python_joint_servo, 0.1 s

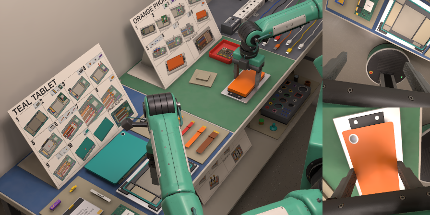R joints -28 100 23 125 -86 81 -35, 423 -429 31, 0 -1 -100, -96 27 -1, 77. L joints 111 51 -86 109 -70 104 -119, 511 246 227, 0 0 -100, 0 -100 0, 110. Torso joints 501. Base. Camera 137 1173 1318, 28 -70 -66, -94 -34 -4
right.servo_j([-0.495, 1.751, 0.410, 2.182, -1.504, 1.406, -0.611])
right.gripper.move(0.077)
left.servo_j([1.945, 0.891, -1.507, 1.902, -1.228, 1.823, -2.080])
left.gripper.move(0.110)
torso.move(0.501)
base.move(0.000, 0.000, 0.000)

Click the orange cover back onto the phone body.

right.servo_j([-0.492, 1.740, 0.409, 2.186, -1.511, 1.402, -0.611])
right.gripper.move(0.094)
